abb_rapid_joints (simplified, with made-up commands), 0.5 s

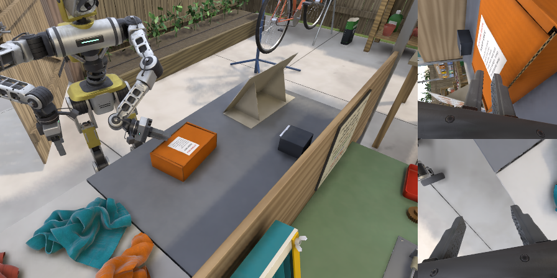R joints 100 52 -107 97 95 -80 -40, 467 -266 971, 0 0 -100, 99 -11 0, 68. L joints 75 -4 -113 59 33 -107 26, 559 113 909, 52 77 -37, -39 -17 -91, 13. Torso joints 448. Base. Camera 1420 -244 1659, -64 43 -64, 55 83 0
T_ROB_R: MoveAbsJ [99.7,52.2,-107.2,96.6,94.8,-79.8,-40.4], v10, fine, tool0;
T_ROB_R: g_MoveTo 67.6;
T_ROB_L: MoveAbsJ [74.8,-4.4,-113.5,58.8,33.5,-106.9,25.5], v10, fine, tool0;
T_ROB_L: g_MoveTo 13.2;
Set_torso [447.8];
Set_base [0.0,0.0,0.0];

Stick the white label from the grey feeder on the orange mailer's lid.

T_ROB_R: MoveAbsJ [99.7,52.2,-107.3,96.6,94.7,-79.8,-40.4], v10, fine, tool0;
T_ROB_L: MoveAbsJ [78.1,-1.2,-101.2,54.1,40.3,-102.7,33.4], v100, fine, tool0;
T_ROB_L: g_MoveTo 22.3;
